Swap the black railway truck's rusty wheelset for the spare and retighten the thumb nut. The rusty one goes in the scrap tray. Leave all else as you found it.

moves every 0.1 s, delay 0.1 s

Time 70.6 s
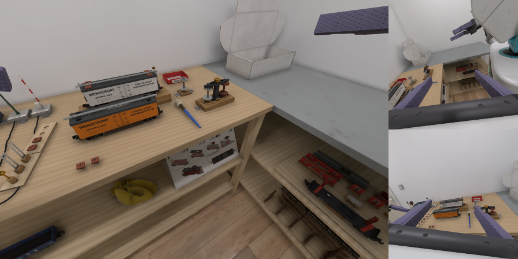C542 R532501307431518570570539559128e635537248 L458517274583532546546507412128e374564254

hold
R500498500e500498500 L500498500
R500492500e500492500 L500492500e500492500
R500484500e500484501 L500484500e500484500
R500477500e499480505 L500477500e499477499
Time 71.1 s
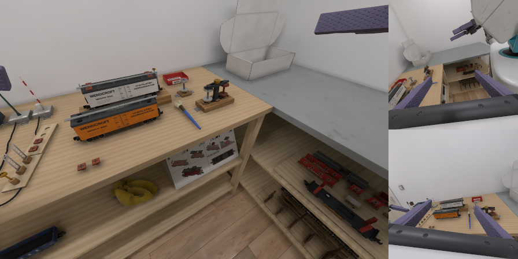C542 R532500307431518570570539559128e635537248 L458516274583532546546507412128e373564254

R500473500e497477509 L500473500e497472498
R500475500e498477505 L500475500e498474499
R500479500e500479501 L500479500e500479500
R500479500e500479500 L500480500e500480501
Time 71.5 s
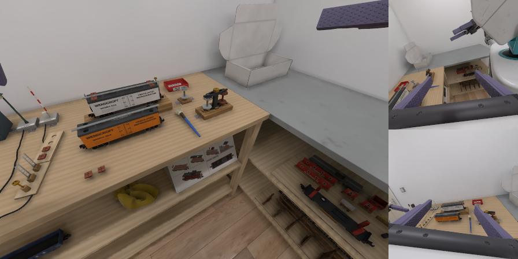C542 R533499306431518570570539560128e636538251 L460515272582532547547507412128e374562251

R500482500e500481500 L500482500e500482501
R500484500e500484499 L500484500e501484500
R500486500e502482494 L500485500e503487501
R499490500e503484488 L500490500e504492502
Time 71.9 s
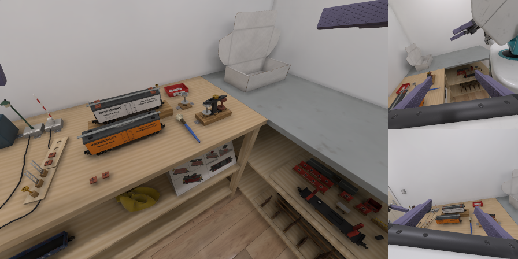C542 R534498306431518571571539559128e636537250 L460514273583532545546507411128e374562253

hold
hold
hold
hold
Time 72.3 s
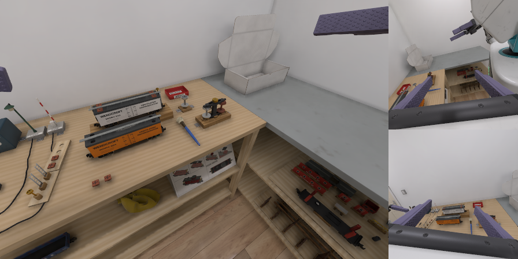C542 R535502303431518570570539560128e638538245 L462518269582532547547507412128e377565248

hold
B500500498
B500500492
B500500483
B500500473
